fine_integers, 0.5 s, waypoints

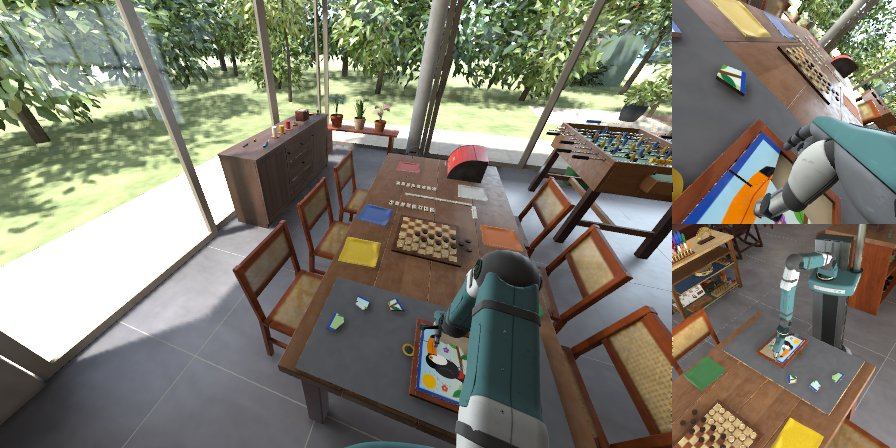R 563 -144 809, -9 -2 -100, 97 -23 -9, 53, tips 15 0 125, 15 93 125, 7 43 72. Base. Camera 26 182 1715, 79 9 -61, 11 -99 0
56306,-14410,80922,-24298,-19215,1373,5278,1521,37,12455,1514,9328,12541,654,4303,7227,0,0,0

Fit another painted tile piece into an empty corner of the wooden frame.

51839,-14430,80722,-23654,-18434,2383,5315,1528,95,12447,1520,9318,12539,654,4306,7375,5,0,0
